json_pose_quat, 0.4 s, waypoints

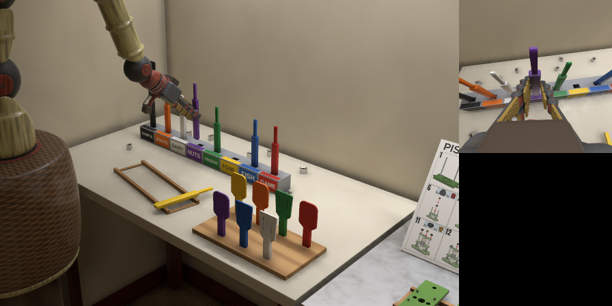R 636 -88 174, 72 -6 -69, -10 -99 -2, 21. Base. Camera -670 -1440 889, 67 61 -42, 67 -74 0
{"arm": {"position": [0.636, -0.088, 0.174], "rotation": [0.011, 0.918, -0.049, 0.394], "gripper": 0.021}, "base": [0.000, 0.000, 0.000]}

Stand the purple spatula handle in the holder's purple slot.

{"arm": {"position": [0.656, -0.084, 0.162], "rotation": [0.004, 0.925, -0.005, 0.379], "gripper": 0.000}}
